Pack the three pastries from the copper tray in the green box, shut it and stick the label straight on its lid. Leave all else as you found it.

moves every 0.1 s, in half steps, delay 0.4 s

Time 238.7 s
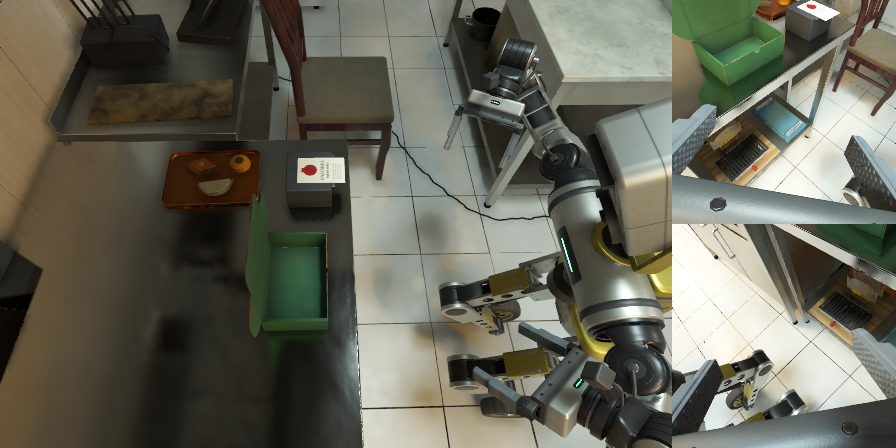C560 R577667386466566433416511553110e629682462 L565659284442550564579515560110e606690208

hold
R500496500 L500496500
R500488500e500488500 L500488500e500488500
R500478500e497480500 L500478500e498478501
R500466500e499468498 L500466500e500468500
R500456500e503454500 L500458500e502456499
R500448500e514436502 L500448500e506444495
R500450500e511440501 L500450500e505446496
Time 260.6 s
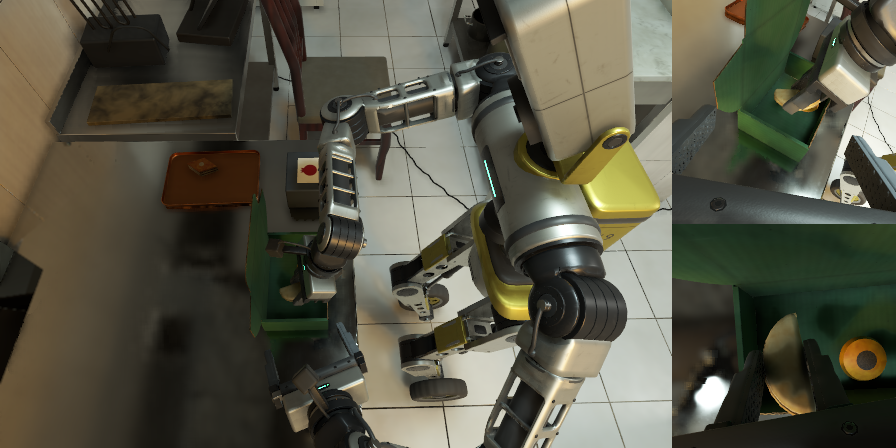C560 R483688319462592494485500599034e507647393 L489663289470552580594500535110e561680239

R498560501
R500568500
R500564500
R500554500
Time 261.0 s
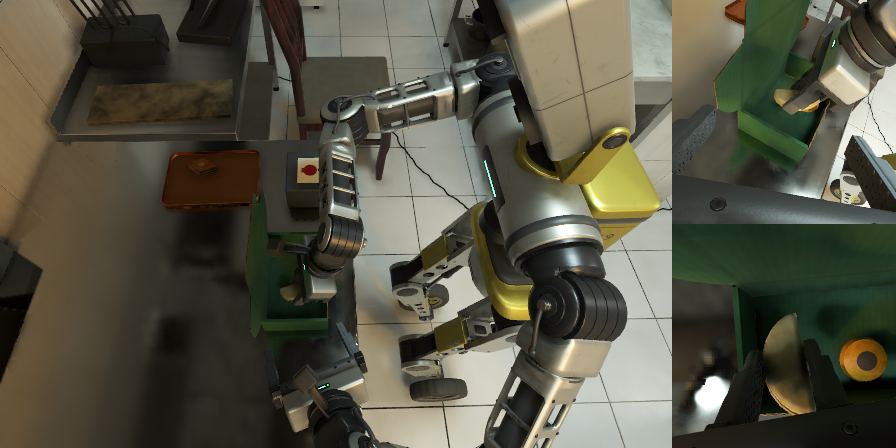C560 R483689319462592494485500599034e507648394 L489663289470552580594500535110e561680239

R500536500
R502522499500500500514
R500510500
hold
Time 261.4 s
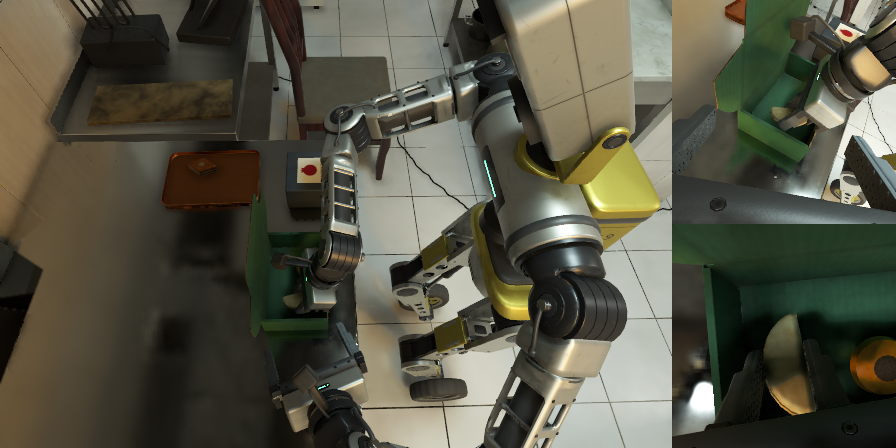C560 R483703319462592495486500599034e509654394 L489663289470552580594500535110e561680239

hold
hold
hold
R500480500
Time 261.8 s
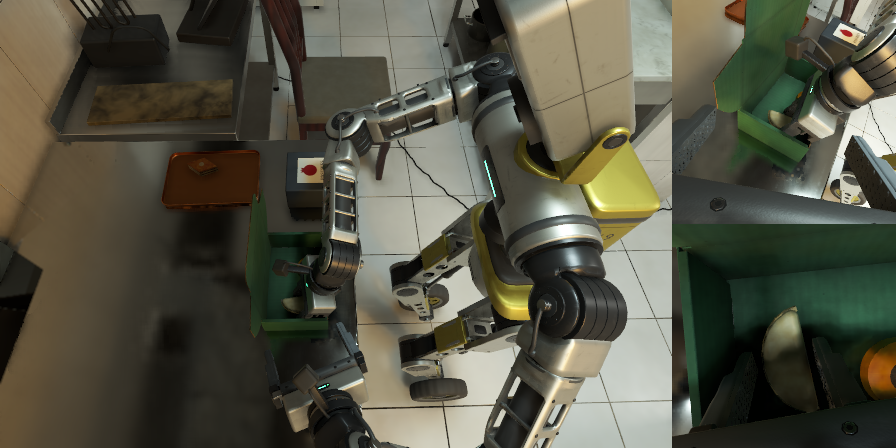C560 R483708319462592495486500599048e510657394 L489663289470552580594500535110e561680239

R500458500
R500428500
R499408506500498500500
R497420535498492504500
R492448570496486508500
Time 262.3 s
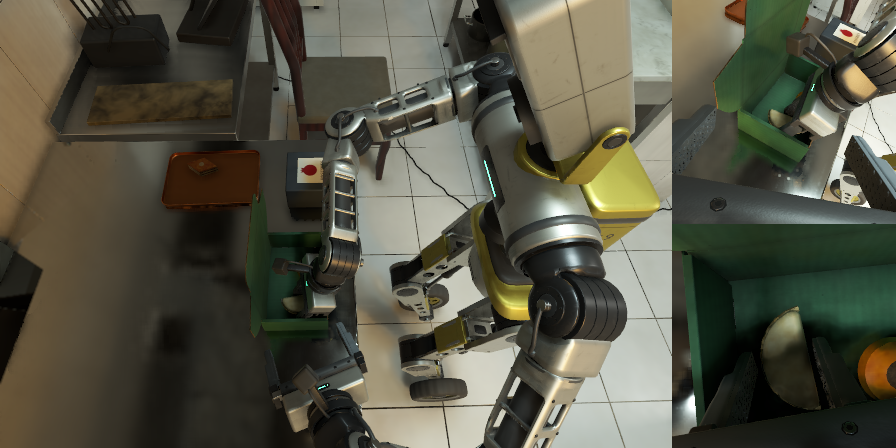C560 R483706319462592494486500599048e510656394 L489663289470552580594500535110e561680239

R486474595496484511500
R484488605497482512500
R482498606497482512500
R479502606496482511503
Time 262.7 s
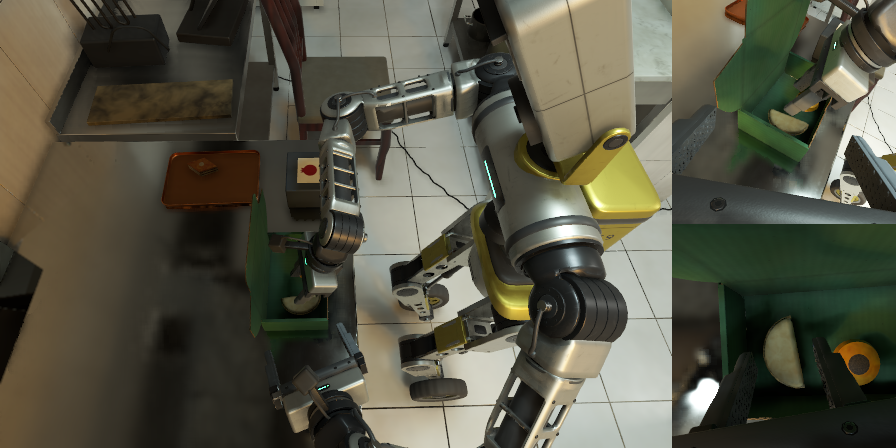C560 R482689324460591492482501598048e507648398 L489663289470552580594500535110e561680239

R472502606496484511500
R466502606496486511500
R461506602495488509500e565488599
R454508600495490509500e566488583
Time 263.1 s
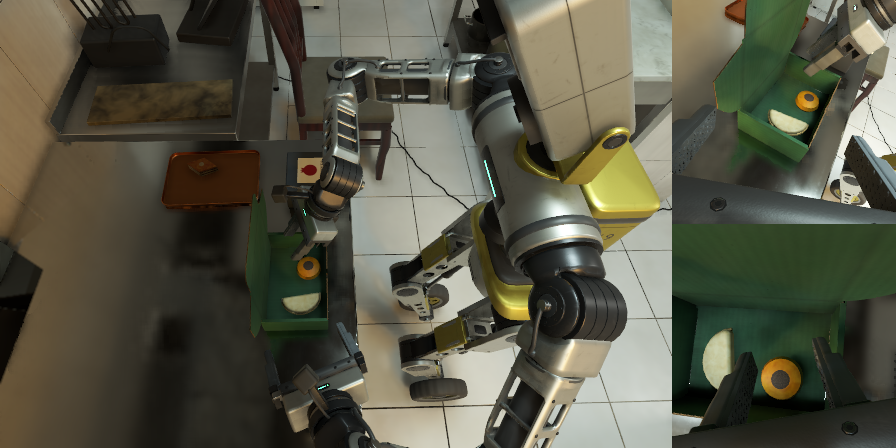C560 R479686347454587484469501595048e510647423 L489663289470552580594500535110e561680239

R443508596496492511500e561490567
R436510589496494511500e550490550
R426510584494496512500
R420512579496498511503
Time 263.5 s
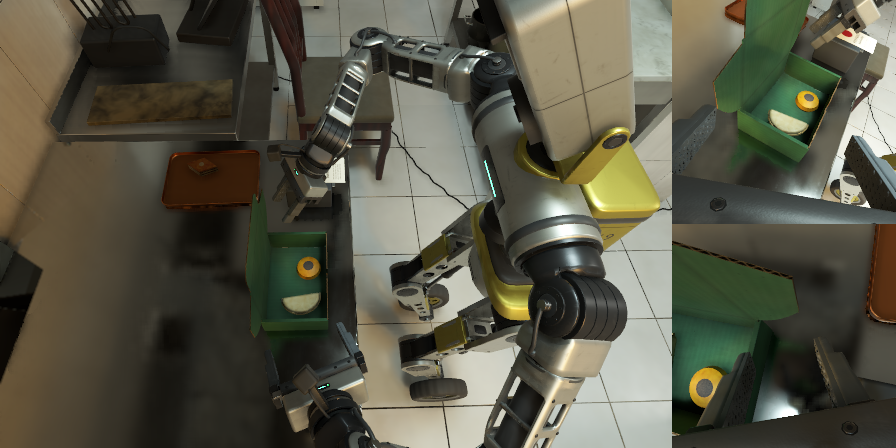C560 R472687369449582475459502591051e523646448 L489663289470552580594500535110e561680239

R413512571496500511500
R410512566495500509500
R407510563496502511500
R408510560497504510500
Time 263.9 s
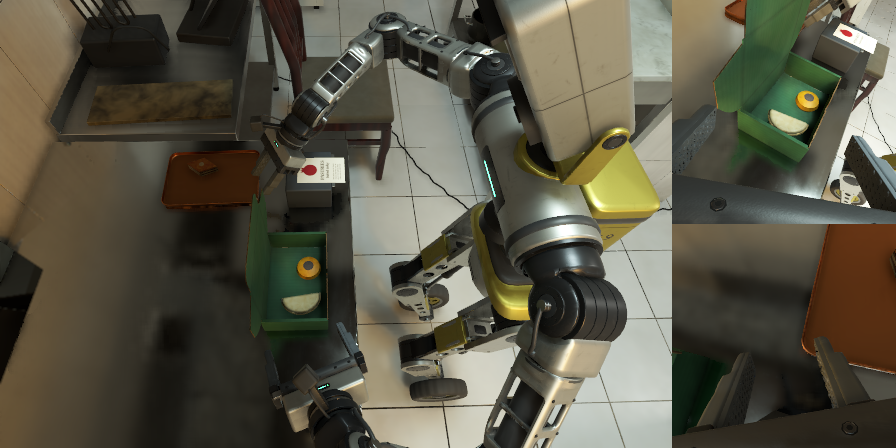C560 R457689389443577470455501589053e534644459 L489663289470552580594500535110e561680239

R411510558497506510500
R415508554497506510500
R438506541498504507500
R463506524498502504500
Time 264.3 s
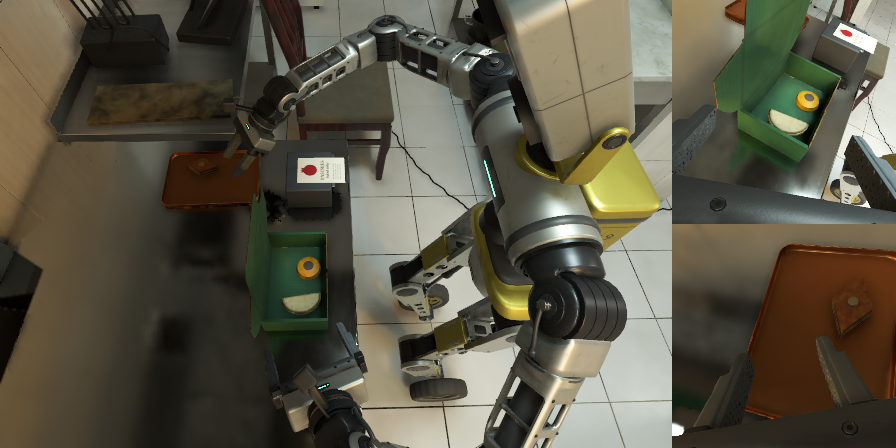C560 R437692403438571468456501590054e534646458 L489663289470552580594500535110e561680239

R482502509
R494502502
hold
hold
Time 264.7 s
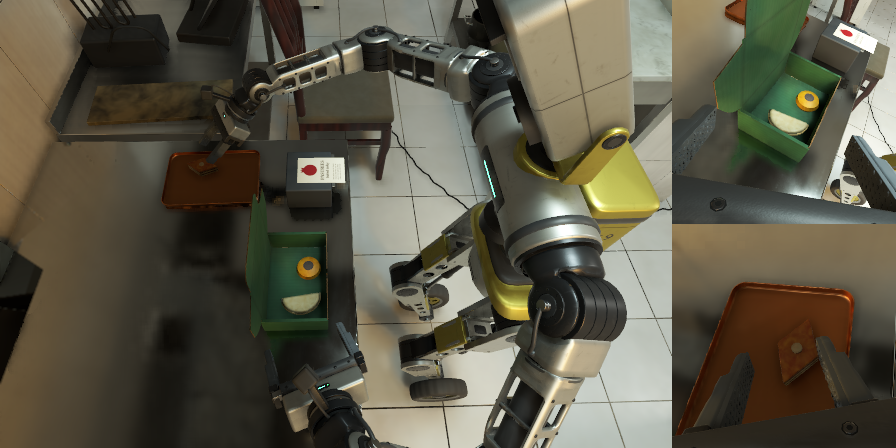C560 R422693414433567469459501591054e528648452 L489663289470552580594500535110e561680239

hold
R496512498
R492524496
R487538493
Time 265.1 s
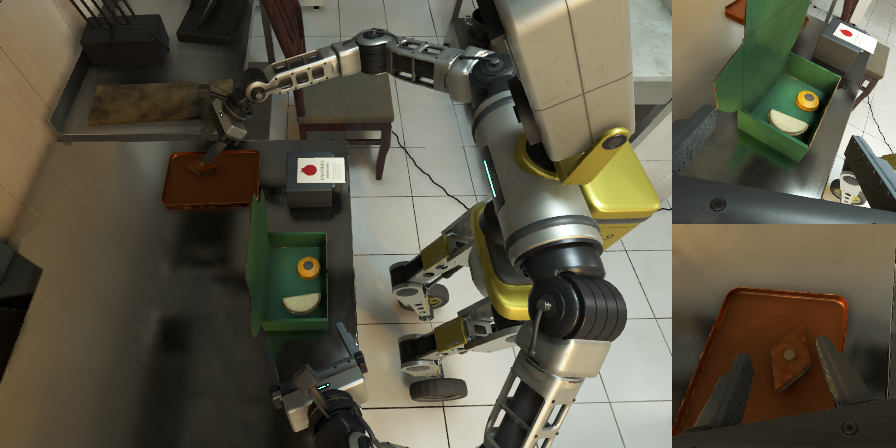C560 R421694415432567469459500591054e527649451 L489663289470552580594500535110e561680239

R484542492500502500497
R485542491
R487538493501500502497
R489528496
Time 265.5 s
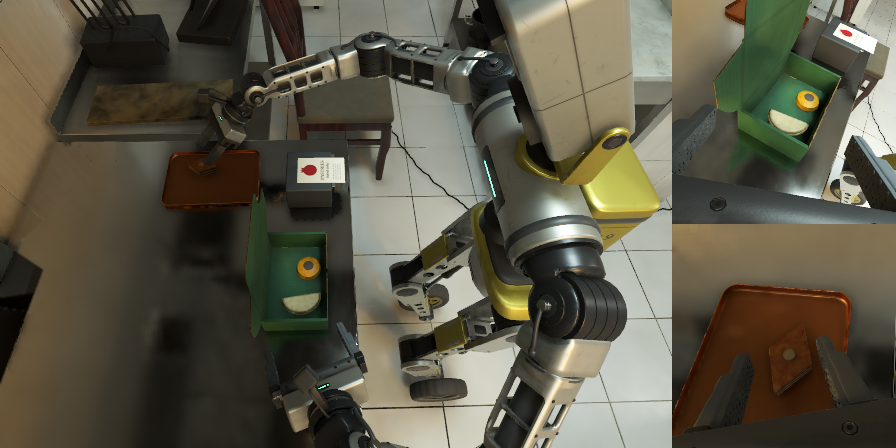C560 R419697414432567469459500591054e526650449 L489663289470552580594500535110e561680239

R493518498500500500497
hold
R500502500500500500497
hold
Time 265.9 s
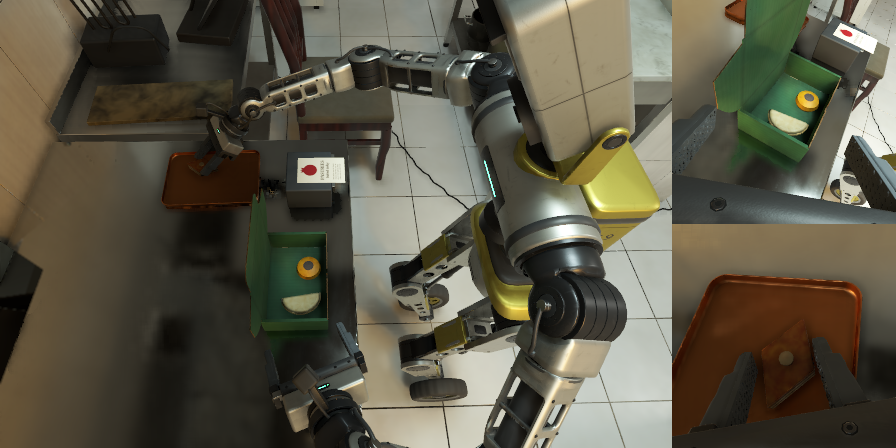C560 R416706413432567470459500591048e523654444 L489663289470552580594500535110e561680239

R500500500500500500497
hold
hold
R500482500500500500497
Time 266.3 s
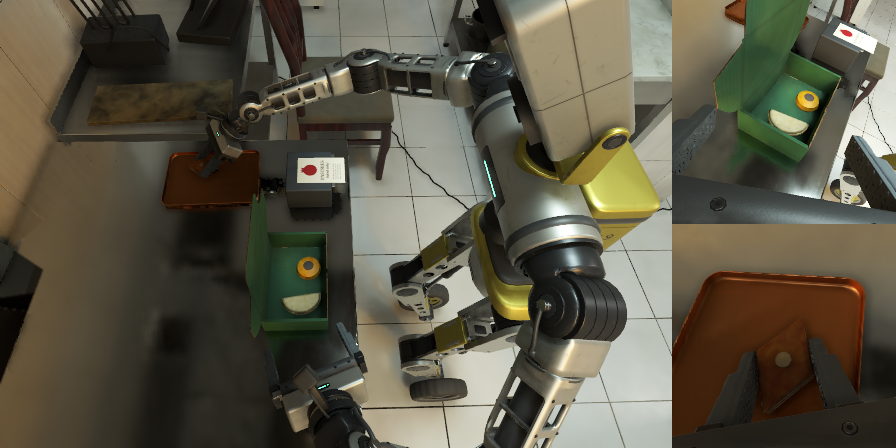C560 R416707412432567470459500591042e522656442 L489663289470552580594500535110e561680239

R503462498
R524448489500504497500
R551446477501508494500
R572454466502510493497
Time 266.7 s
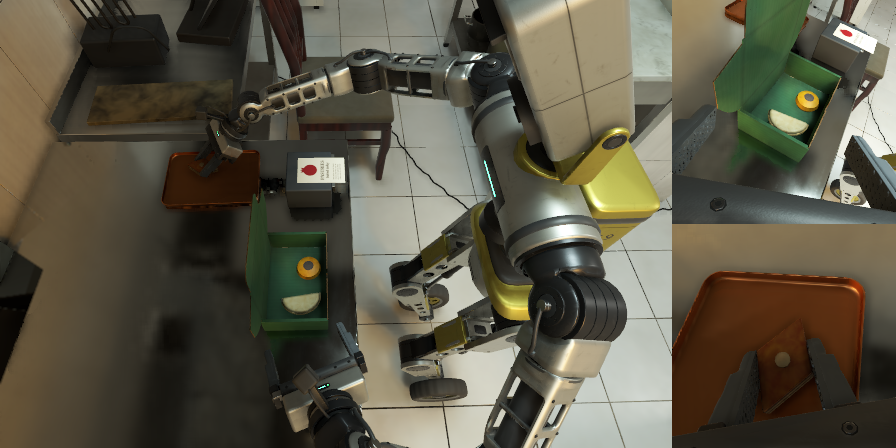C560 R416707412432567470459500591040e522656442 L489663289470552580594500535110e561680239

R583466457502512493500
R590474452501514492500e526478533
R590476449501514492500
R589478448501512492500
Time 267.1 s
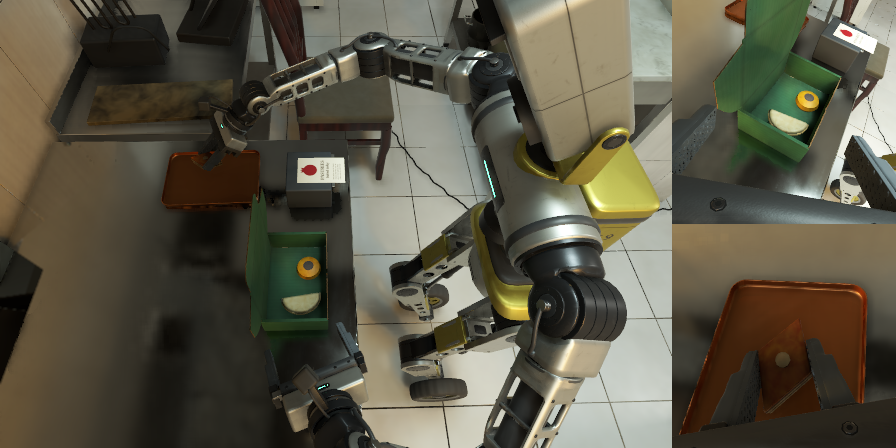C560 R423696409433569473463501593038e525650449 L489663289470552580594500535110e561680239

R587480446501512492497
R586482442503512490500
R586482437503510490500
R582482433501510492500
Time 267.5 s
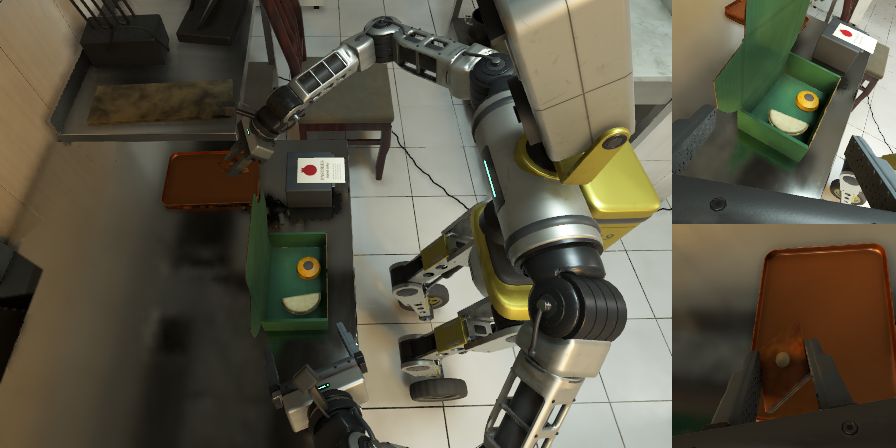C560 R442691398434572480472501596037e532645456 L489663289470552580594500535110e561680239

R578484431501510492500
R570486421503510490500e451502447
R563490415503510490500e441502429
R549494407501510492500e439506413
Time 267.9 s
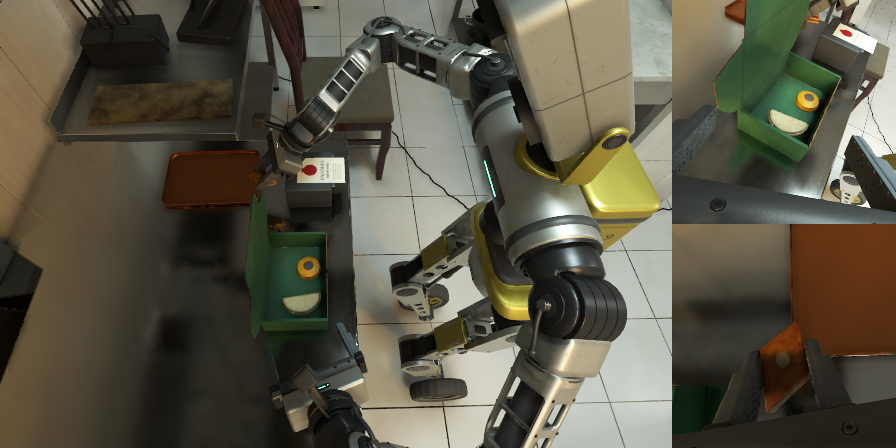C560 R460686386437576486480501598035e531645456 L489663289470552580594500535110e561680239

R535498403501508492500
R517504400501508492500
R503510398501508492500
R490514401501508492500
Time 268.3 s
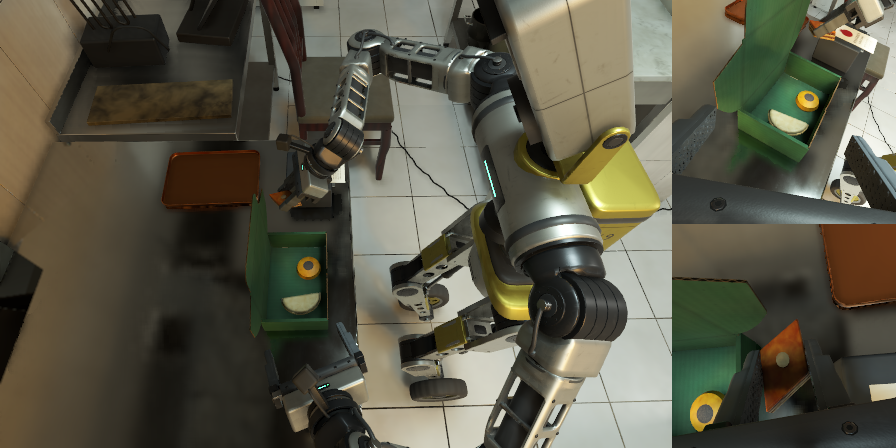C560 R475684368441580492488501599035e522646446 L489663289470552580594500535110e561680239

R483514411502508493500
R483512434502506496500
R489508460500502497500
R494504482
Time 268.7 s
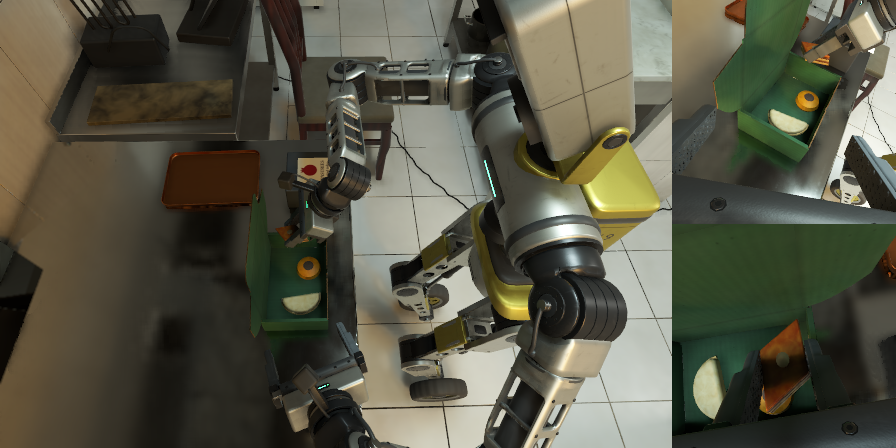C560 R477685347446584496495501600035e511649423 L489663289470552580594500535110e561680239

hold
hold
hold
R500520500
